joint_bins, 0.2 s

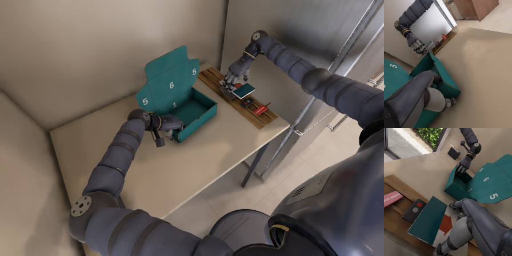R joints 60 31 -30 42 80 -99 -92, 616 -324 866, 0 2 -100, -3 100 2, 96, tips 15 -15 122, 21 106 124, 4 102 126, -13 103 122, -27 98 106. L joints 68 33 -84 76 109 -54 -64, 565 74 823, 6 -8 -100, 3 100 -7, 12, tips 17 -32 126, 21 -57 125, 4 -61 121, -16 -60 117, -27 -58 110. Torso joints 672. Base. Camera 145 273 1474, 51 -34 -79, -58 -81 -2

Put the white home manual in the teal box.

127 129 129 132 129 128 130 235 129 128 128 128 128 128 128 129 128 128 128 128 128 128 128 128 129 128 130 127 129 129 26 128 128 128 128 128 128 128 128 128 128 128 128 128 128 128 128 128 128 128
